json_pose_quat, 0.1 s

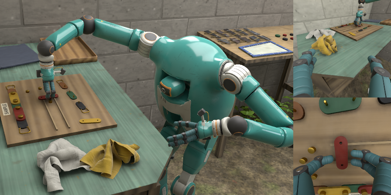R 521 -440 34, 0 1 -100, 38 93 1, 37, tips 0 -28 130, 12 27 131, -12 27 131. L 400 204 104, 47 -82 -33, -88 -47 -8, 126, tips 0 75 145, 12 -74 147, -12 -74 147. Base. Camera 1355 812 850, -69 -55 -48, -66 75 9
{"right": {"position": [0.521, -0.440, 0.034], "rotation": [0.002, 0.193, 0.981, 0.004], "gripper": 0.037, "thumb": [0.000, -0.028, 0.130], "index": [0.012, 0.027, 0.131], "middle": [-0.012, 0.027, 0.131]}, "left": {"position": [0.400, 0.204, 0.104], "rotation": [0.269, 0.687, -0.440, 0.512], "gripper": 0.126, "thumb": [0.000, 0.075, 0.145], "index": [0.012, -0.074, 0.147], "middle": [-0.012, -0.074, 0.147]}, "base": [0.000, 0.000, 0.000]}

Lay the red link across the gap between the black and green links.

{"right": {"position": [0.521, -0.440, 0.025], "rotation": [0.002, 0.193, 0.981, 0.005]}}
